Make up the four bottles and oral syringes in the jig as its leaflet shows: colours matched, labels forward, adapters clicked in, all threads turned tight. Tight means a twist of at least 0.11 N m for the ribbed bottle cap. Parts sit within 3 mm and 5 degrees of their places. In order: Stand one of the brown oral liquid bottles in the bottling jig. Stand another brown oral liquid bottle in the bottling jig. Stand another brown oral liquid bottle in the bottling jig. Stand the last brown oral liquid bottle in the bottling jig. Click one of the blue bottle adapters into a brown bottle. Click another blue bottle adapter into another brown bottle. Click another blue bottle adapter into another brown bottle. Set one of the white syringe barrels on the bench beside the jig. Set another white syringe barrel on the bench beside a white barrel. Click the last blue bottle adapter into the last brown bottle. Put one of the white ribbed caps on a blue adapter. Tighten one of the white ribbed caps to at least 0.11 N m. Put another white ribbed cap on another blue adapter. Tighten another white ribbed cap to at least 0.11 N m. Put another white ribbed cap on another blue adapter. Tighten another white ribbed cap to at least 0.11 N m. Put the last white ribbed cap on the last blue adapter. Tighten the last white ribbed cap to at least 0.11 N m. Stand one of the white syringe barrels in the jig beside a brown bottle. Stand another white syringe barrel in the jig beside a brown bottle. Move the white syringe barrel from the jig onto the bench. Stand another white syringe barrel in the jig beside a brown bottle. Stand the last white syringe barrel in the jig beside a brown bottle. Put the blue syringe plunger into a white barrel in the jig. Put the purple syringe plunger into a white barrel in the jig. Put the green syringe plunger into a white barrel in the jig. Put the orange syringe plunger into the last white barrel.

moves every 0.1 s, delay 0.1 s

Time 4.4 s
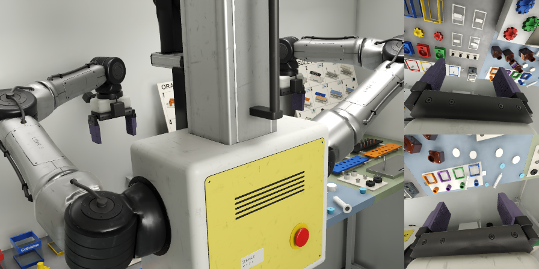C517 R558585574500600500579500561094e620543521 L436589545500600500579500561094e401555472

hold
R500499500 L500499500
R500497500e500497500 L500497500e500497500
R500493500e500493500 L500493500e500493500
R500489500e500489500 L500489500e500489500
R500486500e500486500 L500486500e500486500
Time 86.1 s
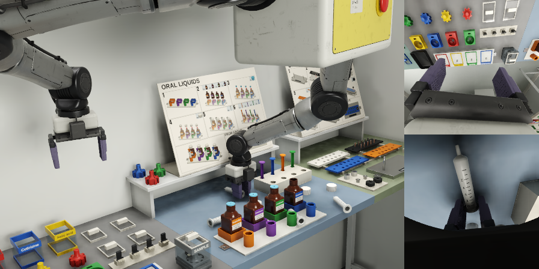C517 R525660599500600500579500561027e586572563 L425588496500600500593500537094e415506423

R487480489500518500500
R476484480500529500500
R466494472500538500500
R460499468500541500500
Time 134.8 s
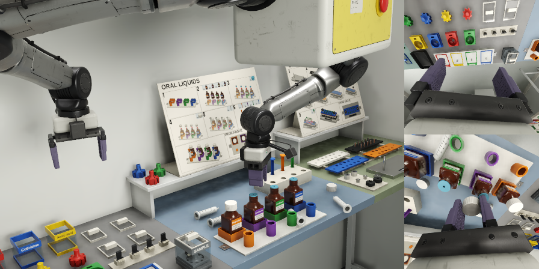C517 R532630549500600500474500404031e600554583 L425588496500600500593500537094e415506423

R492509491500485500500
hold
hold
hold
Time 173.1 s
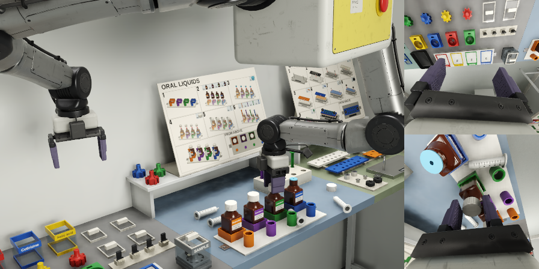C517 R547638559500600500547500412042e612580512 L425588496500600500593500537094e415506423

R500500501500443501500
R500500501500443501500
R500499500500443500500
R500500501500443500500e515483550
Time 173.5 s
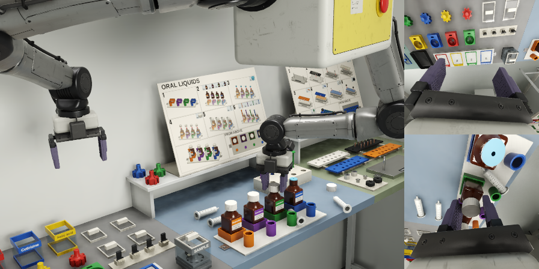C517 R547638559500600500597500477042e622575532 L425588496500600500593500537094e415506423

R500500501500444500500
R500500501500444500500
R499500500499443500500
R500500501499443500500
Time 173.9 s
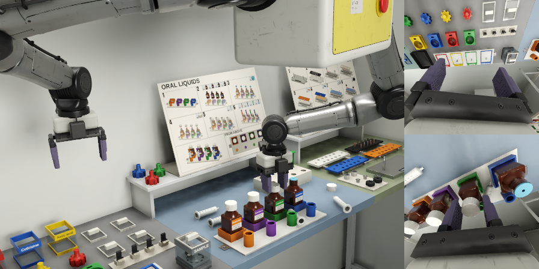C517 R547638559500600501587500549042e624569547 L425588496500600500593500537094e415506423

R500499502500443500500
R500499501500443500500
R499500500500443500500
R499500500500443500500
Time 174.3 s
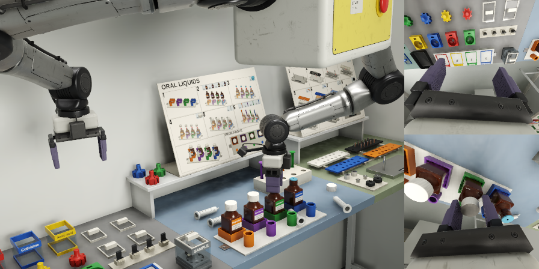C517 R547638560500600500511499599042e622561565 L425588496500600500593500537094e415506423

R499500500499443500500
R499500500499443500500
R499500500500443500500
R500500499500443500500
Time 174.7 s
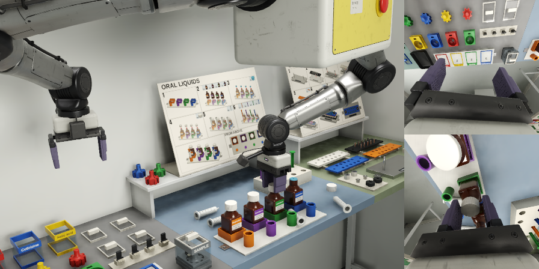C517 R547638560500600500433500574042e618555575 L425588496500600500593500537094e415506423

R500500499500443500500
R500500500500443500500
R500499500500443500500
R499499499499443500500
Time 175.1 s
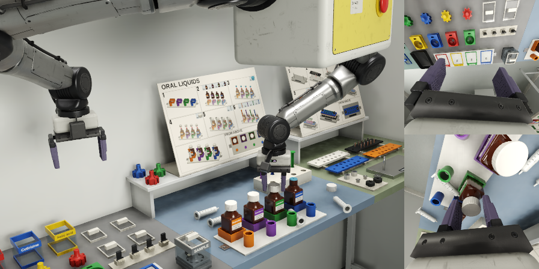C517 R547638560500600500400500499042e613550582 L425588496500600500593500537094e415506423

R500500500500442500500
R500500500500442501500
R500500499500443500500
R500500499500443500500
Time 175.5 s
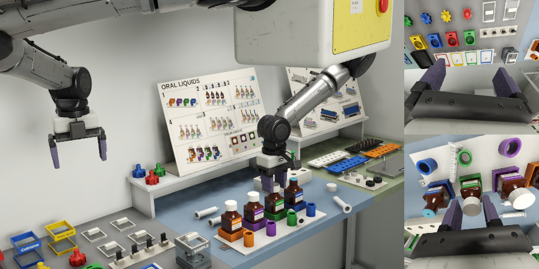C517 R547638560500600500427500431042e609547586 L425588496500600500593500537094e415506423

R500500500500444500460
R501500500500462500460
R500500500500485500460
hold
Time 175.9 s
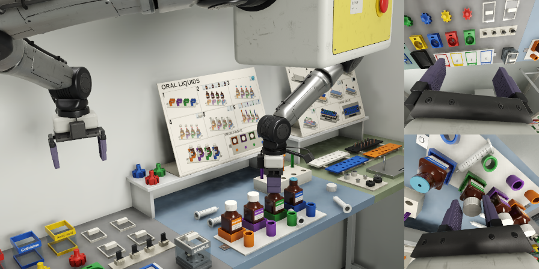C517 R547638560500600500484500401042e605543591 L425588496500600500593500537094e415506423

R500500500500500500500
R500500500500500500467
hold
hold
R499500500500525500500
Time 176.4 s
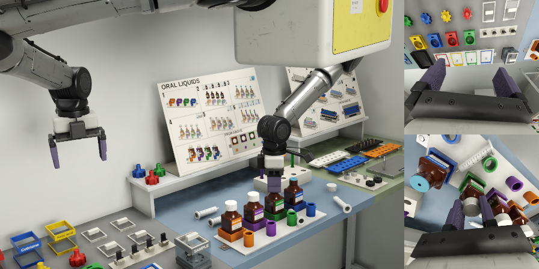C517 R547638559500600500485500401032e605543591 L425588496500600500593500537094e415506423

R499500500500549500500
R499500500500559500500
R499500501500559500500
R499500501500559500500
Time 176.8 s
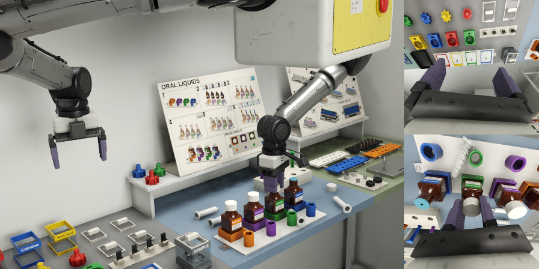C517 R547638559500600500434500425032e608546587 L425588496500600500593500537094e415506423

R500500501500560500500
R500500501500560500500
R500500501501560500500
R500500501501559500500
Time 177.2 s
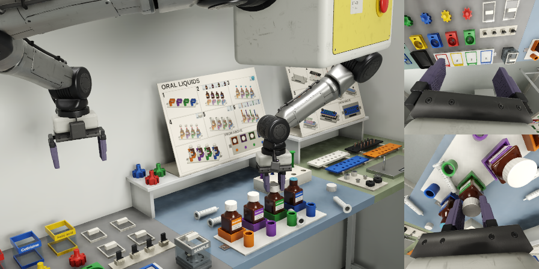C517 R547638560501600499401501514032e614552580 L425588496500600500593500537094e415506423

R500500501500560500500
R500500501500560500500
R500500501501560500500
R500500500501559500500
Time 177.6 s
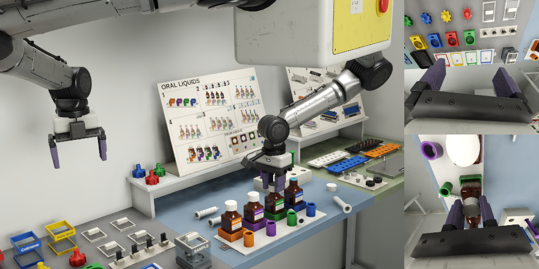C517 R547638560500600499448501586032e619557572 L425588496500600500593500537094e415506423

R500500501500560500500
R500500501500559500500
R501500500501559500500
R501500500501560500500
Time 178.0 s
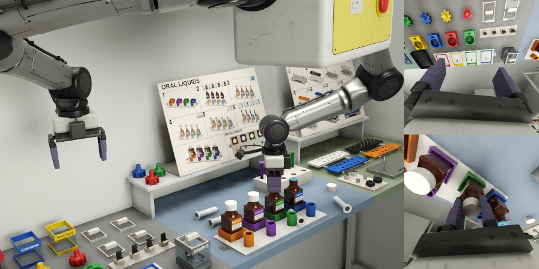C517 R547639560500600499533501594032e623563561 L425588496500600500593500537094e415506423

R501500500500560500500
R500500500500559500500
R500500500500559499500
R500500500500560499500
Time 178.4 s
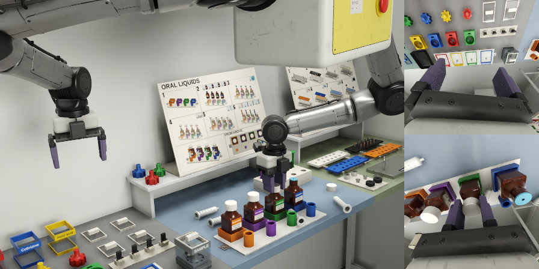C517 R547639560500600500594500534032e624571544 L425588496500600500593500537094e415506423

R500500499500560500500
R500500499500560500500
R500500500500559500500
R499500500500559499500
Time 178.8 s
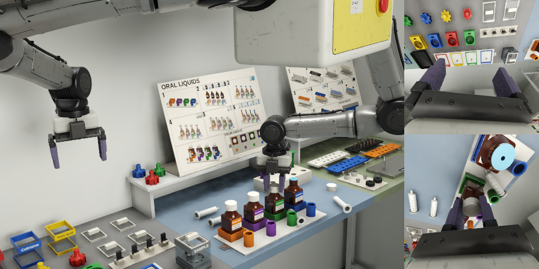C517 R547639560500600499586500449032e618578523 L425588496500600500593500537094e415506423

R499500500500559499500e470511453
R499500500501559500500
R499500500501557500500e464505459
R499500500500548500500
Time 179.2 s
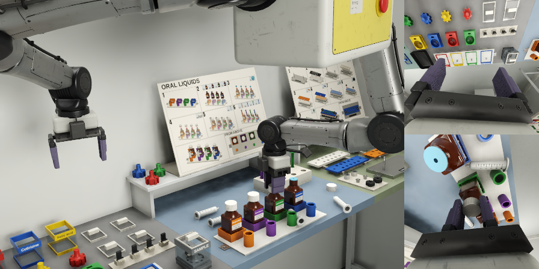C517 R547639559500600500526500403032e608581507 L425588496500600500593500537094e415506423

R499500500500537500500
R501500500500521500500
R501500500500508500500
hold
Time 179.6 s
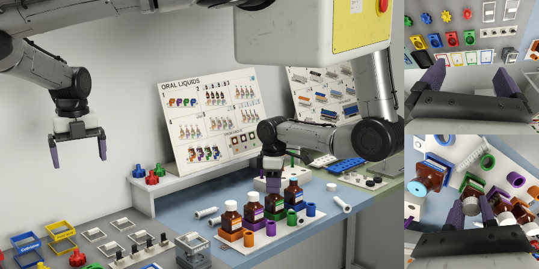C517 R547639559500600500473500404032e597582496 L425588496500600500593500537094e415506423

hold
R500500500500502500514
hold
hold
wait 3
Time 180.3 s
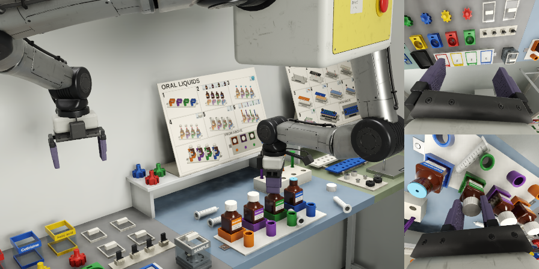C517 R547639559500600500472500404043e597582496 L425588496500600500593500537094e415506423

hold
hold
hold
hold
R503486503500495500503
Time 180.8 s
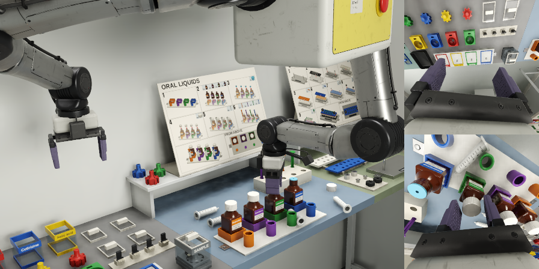C517 R547639559500600500471500404045e597582496 L425588496500600500593500537094e415506423

R509475507500487500500e519499513
R523481519500471500500e540497530
R538495529500456500500e555492546
R545501535500450500500e561484553
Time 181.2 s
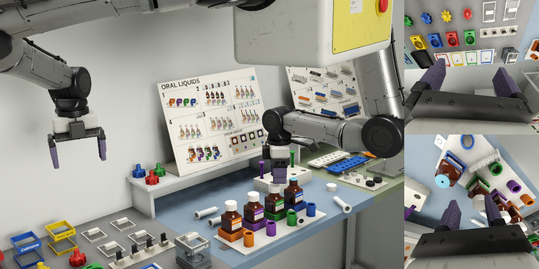C517 R555632567500600500511500401048e612580508 L425588496500600500593500537094e415506423

R545503536500448500500e560476554
R544503536500448500500e554469553
R545503536500448500500e550464552
R545503535500448500500
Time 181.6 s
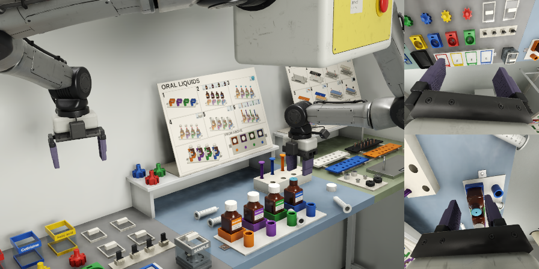C517 R572633581500600500571500429048e630572526 L425588496500600500593500537094e415506423

R545504535500448500500
R544505535500448500500
R543509534500448500500
R537520530500450500500
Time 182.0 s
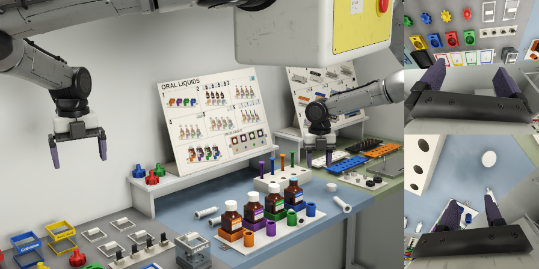C517 R593636598500600500600500508048e646551551 L425588496500600500593500537094e415506423

R531530524500455500500
R520532516500465500500
R512527509500476500500
R505516504500487500500
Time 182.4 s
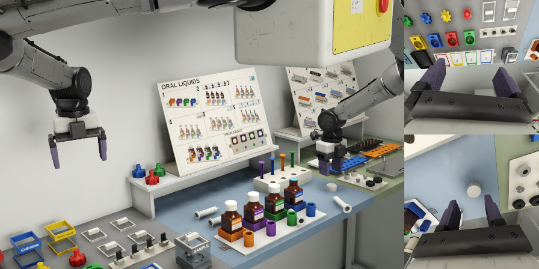C517 R602647606500600500584500555048e644548559 L425588496500600500593500537094e415506423

R502506501
hold
hold
R499500499
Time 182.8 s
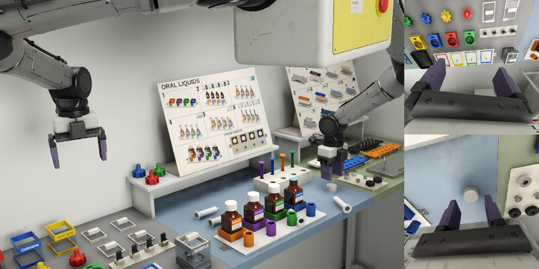C517 R603650607500600500580500561048e641550559 L425588496500600500593500537094e415506423

hold
hold
R499500500
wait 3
R500511499
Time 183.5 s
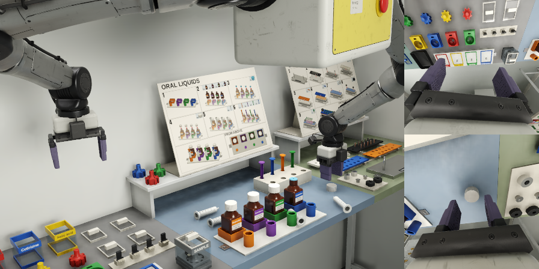C517 R602650606500600500580500561048e641550559 L425588496500600500593500537094e415506423

R500522499
R499526499
R500523500501499500500
R501513500
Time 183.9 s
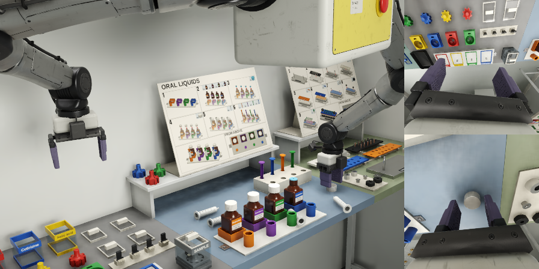C517 R602658606500600499580500561048e637555558 L425588496500600500593500537094e415506423

hold
R500500500
R500500500500500500460
R500500500500500500460
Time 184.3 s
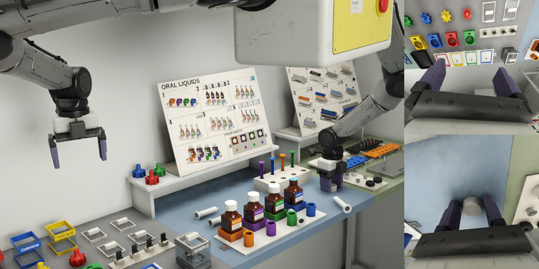C517 R602661606500600500579500561048e634557558 L425588496500600500593500537094e415506423

R500500500500500500460
R500500500500500500460
R500500500500500500466
hold
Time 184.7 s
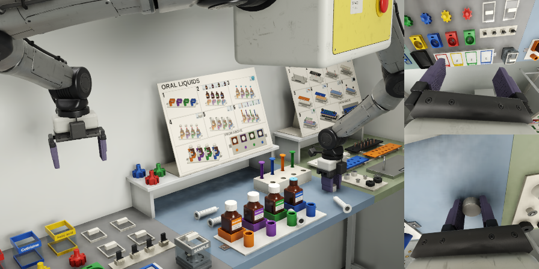C517 R602661606500600500579500561032e634557558 L425588496500600500593500537094e415506423

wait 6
R501500501
hold
hold
hold
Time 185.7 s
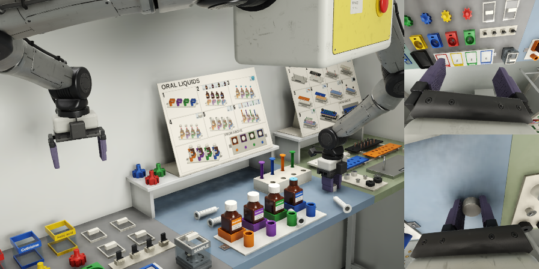C517 R603661606500600500579500561032e634557558 L425588496500600500593500537094e415506423

R498487498500491500500
R494473496500480501500
R491465493500466500500
R487466489500455500500
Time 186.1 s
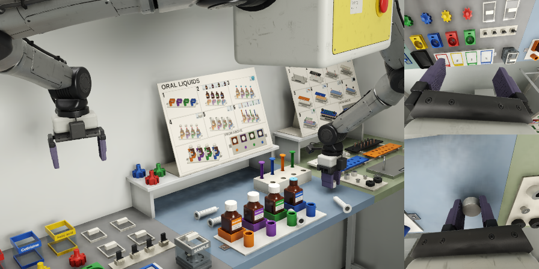C517 R601655606500600501570500572032e639553559 L425588496500600500593500537094e415506423

R483470486499450500500
R482475484499450500500
R480480484500450500500
R479485483500450500500
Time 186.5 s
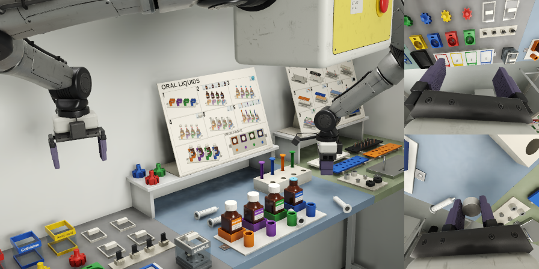C517 R594641599500600500498500600032e644537570 L425588496500600500593500537094e415506423

R477489482500449500500
R477491481500450500500
R477492481500450500500
R477492481500449500500
